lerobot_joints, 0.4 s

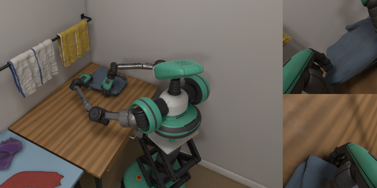R joints 99 -5 -94 54 94 -72 -57, 563 118 898, 36 -34 -87, -29 84 -45, 39, tips 15 19 124, 21 74 125, 4 72 125, -12 72 121, -29 73 109. L joints 67 33 -39 49 106 -57 -75, 716 216 898, 35 -33 -87, -43 77 -47, 39, tips 15 -20 124, 21 -74 125, 4 -74 126, -14 -73 122, -27 -77 110. Torso joints 217. Base. Camera -462 719 1952, 55 -50 -67, -61 -79 9
{"right_j1.pos": 99.3, "right_j2.pos": -5.1, "right_j3.pos": -93.6, "right_j4.pos": 54.4, "right_j5.pos": 93.6, "right_j6.pos": -71.9, "right_j7.pos": -56.8, "right_grip.pos": 40, "right_thumb_x.pos": 15.1, "right_thumb_y.pos": 19.2, "right_thumb_z.pos": 124.4, "right_index_x.pos": 21.1, "right_index_y.pos": 74.1, "right_index_z.pos": 125.2, "right_middle_x.pos": 3.8, "right_middle_y.pos": 72.0, "right_middle_z.pos": 125.1, "right_ring_x.pos": -12.2, "right_ring_y.pos": 72.4, "right_ring_z.pos": 121.4, "right_little_x.pos": -28.6, "right_little_y.pos": 73.4, "right_little_z.pos": 109.5, "left_j1.pos": 67.1, "left_j2.pos": 32.6, "left_j3.pos": -39.0, "left_j4.pos": 49.3, "left_j5.pos": 106.1, "left_j6.pos": -56.7, "left_j7.pos": -74.7, "left_grip.pos": 41, "left_thumb_x.pos": 15.1, "left_thumb_y.pos": -19.6, "left_thumb_z.pos": 124.3, "left_index_x.pos": 20.6, "left_index_y.pos": -73.8, "left_index_z.pos": 125.1, "left_middle_x.pos": 4.1, "left_middle_y.pos": -73.9, "left_middle_z.pos": 125.6, "left_ring_x.pos": -13.9, "left_ring_y.pos": -73.0, "left_ring_z.pos": 122.1, "left_little_x.pos": -27.3, "left_little_y.pos": -76.9, "left_little_z.pos": 110.0, "t1.pos": 216.6, "forward.pos": 0.0, "left.pos": 0.0, "turn_left.pos": 0.0}

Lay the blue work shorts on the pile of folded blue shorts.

{"right_j1.pos": 99.5, "right_j2.pos": -5.5, "right_j3.pos": -93.5, "right_j4.pos": 54.4, "right_j5.pos": 93.5, "right_j6.pos": -72.1, "right_j7.pos": -56.5, "right_grip.pos": 43, "right_thumb_x.pos": 15.1, "right_thumb_y.pos": 19.0, "right_thumb_z.pos": 124.1, "right_index_x.pos": 21.1, "right_index_y.pos": 74.8, "right_index_z.pos": 125.4, "right_middle_x.pos": 4.3, "right_middle_y.pos": 74.7, "right_middle_z.pos": 125.4, "right_ring_x.pos": -12.0, "right_ring_y.pos": 74.5, "right_ring_z.pos": 121.1, "right_little_x.pos": -27.7, "right_little_y.pos": 76.8, "right_little_z.pos": 108.8, "left_j1.pos": 66.8, "left_j2.pos": 33.2, "left_j3.pos": -38.8, "left_j4.pos": 50.1, "left_j5.pos": 106.2, "left_j6.pos": -56.9, "left_j7.pos": -74.4, "left_grip.pos": 43, "left_thumb_x.pos": 14.8, "left_thumb_y.pos": -18.8, "left_thumb_z.pos": 124.0, "left_index_x.pos": 20.9, "left_index_y.pos": -74.6, "left_index_z.pos": 124.8, "left_middle_x.pos": 3.6, "left_middle_y.pos": -74.6, "left_middle_z.pos": 125.1, "left_ring_x.pos": -12.1, "left_ring_y.pos": -75.1, "left_ring_z.pos": 121.7, "left_little_x.pos": -27.2, "left_little_y.pos": -77.3, "left_little_z.pos": 109.8, "t1.pos": 216.6, "forward.pos": -0.2, "left.pos": 0.1, "turn_left.pos": 0.0}
